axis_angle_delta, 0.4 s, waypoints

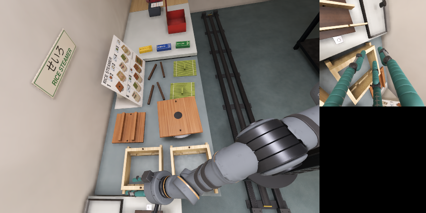R 838 256 132, 75 2 -66, 56 52 65, 47. Base. Camera 623 272 813, 15 -51 -85, -99 -3 -16

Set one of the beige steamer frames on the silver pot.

position: -0.2 0.1 -8.1; rotation: 0.51 0.50 0.70 0.7
base: 0.0 0.0 0.0
